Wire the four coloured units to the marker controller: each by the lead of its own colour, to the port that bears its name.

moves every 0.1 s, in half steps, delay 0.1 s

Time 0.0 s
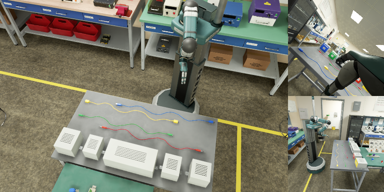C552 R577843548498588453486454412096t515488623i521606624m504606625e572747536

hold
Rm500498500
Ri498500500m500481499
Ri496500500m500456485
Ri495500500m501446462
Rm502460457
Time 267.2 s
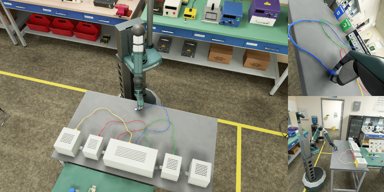C552 R491882507483598496523500403004t515532625i516559626m507544569e489756585

R497500497497490509500m500500497
R498502495495480515500
R498502493493476519500
R496502492491474520500
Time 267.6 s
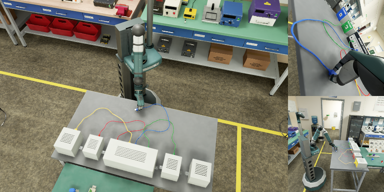C552 R490882506477597492530500405004t515532625i516558626m507544566e489756584

R494502492490474522500
R494502492490476522500
R494504492488478521500
R494504492486478521500
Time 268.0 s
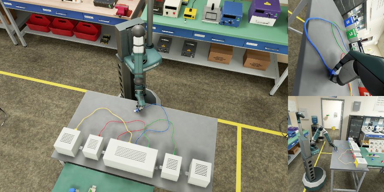C552 R489882504465591480548499412004t515532625i516558626m507544565e490757583

R493504491486478523500
R493504491484480522500
R493504491482482521500
R493504491482482521500
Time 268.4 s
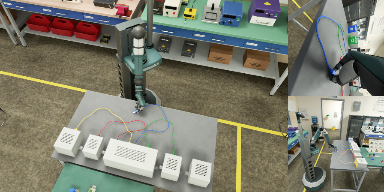C552 R487883501455582464562499421004t515532625i516558626m507544565e490759580

R491506490481484523500
R491506490479486522500
R491506490478488522500
R491506490480488521500
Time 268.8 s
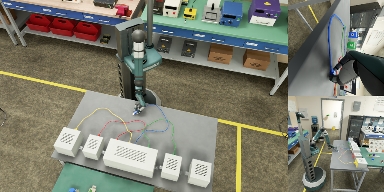C552 R485883499448567447571500429004t515532625i516558626m507544565e490762575

R494504494487494512500
R497502497494498504500
hold
hold
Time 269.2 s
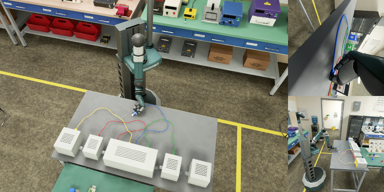C552 R484883497445556438574500433004t515532625i516558626m507544565e490765570

hold
R500500500t502511497i502490497m500501500
Rt502518494i503482493
Rt503527489i505474488
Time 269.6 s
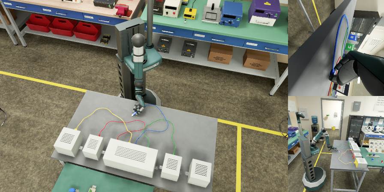C552 R484883497445556438574500433004t515532625i516558626m507544565e490765570

Rm500500499
Rt503527489i505474488m500500498
hold
R500496500
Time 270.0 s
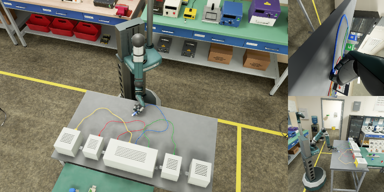C552 R484883497445556438574500433003t515533624i516558626m507545564e490765570

R499476496
R498452493
R496438492
R496442492
